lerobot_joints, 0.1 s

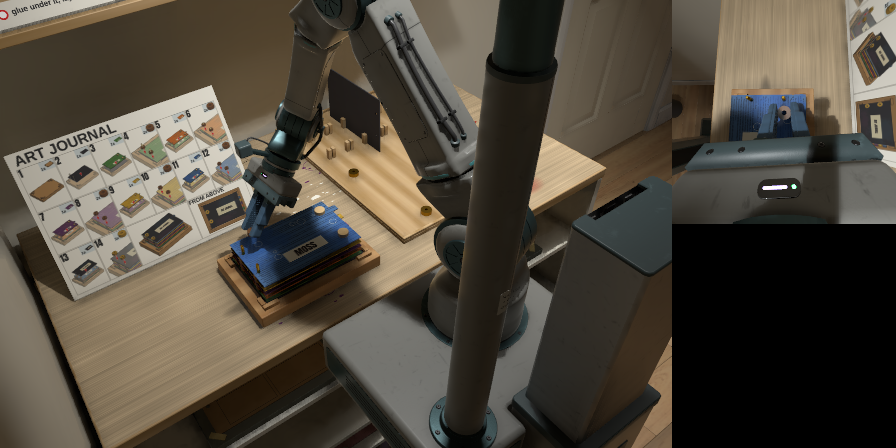R joints -19 30 -12 124 65 48 39, 453 190 124, -6 59 -81, 100 9 -1, 18. Torso joints 555. Base. Camera -355 493 863, 64 -39 -66, -56 -83 -5
{"j1.pos": -18.7, "j2.pos": 29.6, "j3.pos": -12.4, "j4.pos": 124.1, "j5.pos": 65.2, "j6.pos": 47.9, "j7.pos": 38.5, "grip.pos": 16, "t1.pos": 554.8, "forward.pos": 0.0, "left.pos": 0.0, "turn_left.pos": 0.0}

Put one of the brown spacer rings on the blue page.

{"j1.pos": -19.3, "j2.pos": 29.7, "j3.pos": -11.9, "j4.pos": 123.7, "j5.pos": 64.7, "j6.pos": 48.1, "j7.pos": 39.0, "grip.pos": 0, "t1.pos": 554.8, "forward.pos": 0.0, "left.pos": 0.0, "turn_left.pos": 0.0}
